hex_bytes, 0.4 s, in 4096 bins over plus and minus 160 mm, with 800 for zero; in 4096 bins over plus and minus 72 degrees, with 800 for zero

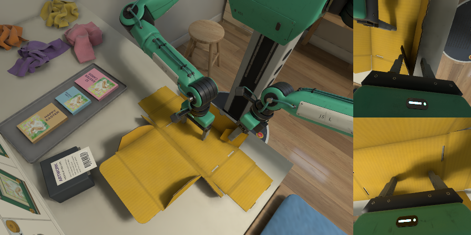R 98 695 417, 0 100 0, -70 0 71, 89. L 244 668 384, -32 94 -7, 70 29 65, 49. Base. Camera 710, 4 83 55, 100 -5 0

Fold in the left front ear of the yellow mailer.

7FF80180C8008008002F98007DE82982180B81DD18800800800
